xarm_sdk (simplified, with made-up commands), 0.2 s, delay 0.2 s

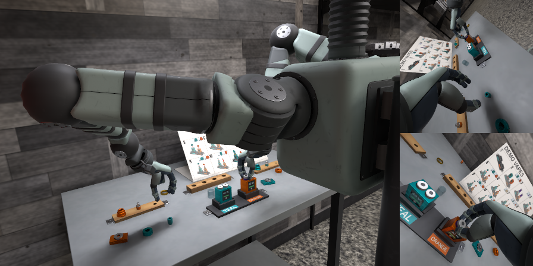R 402 -40 85, 2 2 -100, 100 1 2, 13, tips 13 26 104, 20 53 105, 5 52 105, -8 36 47. L 412 263 108, -1 -1 -100, -36 93 0, 40, tips 12 -13 104, 20 -66 106, 5 -66 105, -8 -34 55. Base. Camera -240 497 451, 85 -48 -24, -50 -86 -7
right.set_servo_cartesian([401.9, -40.4, 85.1, 178.7, -1.4, 90.8])
right.set_gripper_position(142)
right.move_thumb(13.2, 26.5, 104.2)
right.move_index(19.9, 53.5, 105.3)
right.move_middle(4.8, 51.6, 104.5)
right.move_ring(-8.4, 36.3, 46.8)
left.set_servo_cartesian([412.4, 262.7, 108.1, -179.9, -0.9, -158.9])
left.set_gripper_position(424)
left.move_thumb(12.3, -13.2, 104.4)
left.move_index(19.9, -66.1, 105.5)
left.move_middle(5.2, -66.0, 105.2)
left.move_ring(-8.2, -33.5, 55.1)
base.move(0.0, 0.0, 0.0)

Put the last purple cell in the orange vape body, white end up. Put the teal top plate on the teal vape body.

right.set_servo_cartesian([402.3, -41.7, 91.8, 178.6, -1.3, 90.8])
right.set_gripper_position(227)
right.move_thumb(13.2, 21.2, 104.2)
right.move_index(18.9, 58.8, 105.4)
right.move_middle(4.8, 57.2, 104.6)
right.move_ring(-8.4, 35.8, 47.7)
left.set_servo_cartesian([422.6, 332.1, 78.4, -179.8, -0.6, -133.6])
left.set_gripper_position(470)
left.move_thumb(12.4, -10.5, 104.4)
left.move_index(19.8, -68.3, 105.5)
left.move_middle(5.1, -68.3, 105.1)
left.move_ring(-8.1, -33.5, 54.9)
base.move(0.1, 0.0, 0.0)
